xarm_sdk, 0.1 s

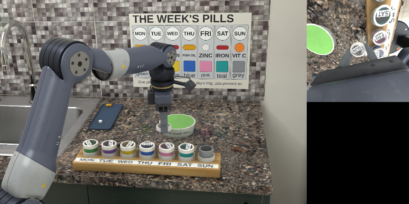R 518 -255 954, 1 0 -100, -98 -22 -1, 45. Base. Camera -657 -502 1535, 90 21 -39, 21 -98 -4
arm.set_servo_cartesian([518.0, -255.5, 953.8, -179.5, 0.0, -77.3])
arm.set_gripper_position(349)
base.move(0.0, 0.0, 0.0)

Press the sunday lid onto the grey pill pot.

arm.set_servo_cartesian([495.9, -301.3, 961.2, -179.6, -0.2, -77.3])
arm.set_gripper_position(312)
base.move(0.1, -0.2, 0.0)
